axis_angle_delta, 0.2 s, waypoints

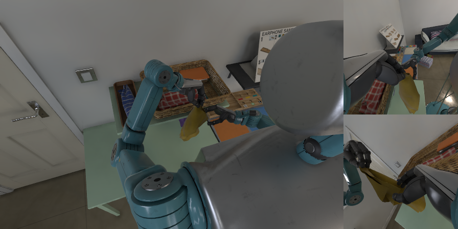R 325 -66 466, -25 97 -4, 97 25 0, 29, tips 15 27 124, 21 70 125, 4 71 125. L 327 0 593, -39 -27 -88, -50 86 -4, 0, tips 13 -45 121, 19 -55 124, 4 -55 123. Base. Camera -12 260 1095, 53 -24 -81, -33 -94 6

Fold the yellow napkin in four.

right position: -0.1 0.4 0.0; rotation: -0.06 -0.15 0.99 0.2; gripper: 2.5; thumb: 0.0 0.1 0.0; index: 0.0 -0.2 0.0; middle: 0.0 -0.2 0.0
left position: 0.0 0.0 0.0; thumb: 0.5 -2.2 -1.1; index: 0.0 1.7 -0.8; middle: 0.0 0.6 -0.3
base: 0.0 0.0 0.0
